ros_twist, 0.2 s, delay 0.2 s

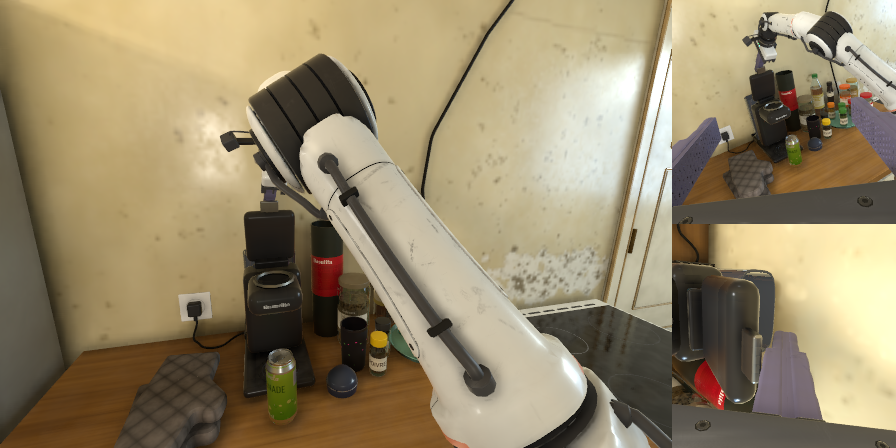R 627 -607 1313, 57 -44 -70, 46 -54 71, 0. L 267 86 1427, 31 -95 -9, -95 -31 -3, 128. Camera 118 -79 1428, 51 -83 -23, -85 -52 0

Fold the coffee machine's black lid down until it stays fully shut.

right_twist: {linear: {x: -0.105, y: 0.106, z: -0.077}, angular: {x: 0.24, y: 0.41, z: 0.04}}
right_gripper: {position: 0.000}
left_twist: {linear: {x: 0.000, y: 0.000, z: 0.000}, angular: {x: 0.00, y: 0.00, z: 0.00}}
left_gripper: {position: 0.128}
